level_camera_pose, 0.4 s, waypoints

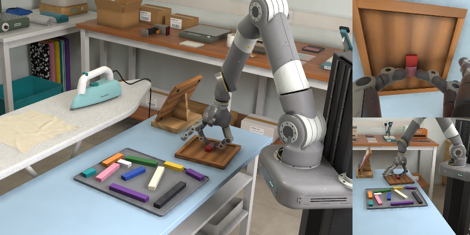R 185 888 1838, -12 99 6, -90 -14 42, 17, tips 0 -22 158, 30 110 167, 0 18 160, -30 110 167. Base. Camera 1698, 2 39 92, 100 -5 0
R546722709488599506410486542017t500500500i500500500m500500500r500500500 B500500500

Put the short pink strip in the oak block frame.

R546722709488599506410486542014t500501500m500499500
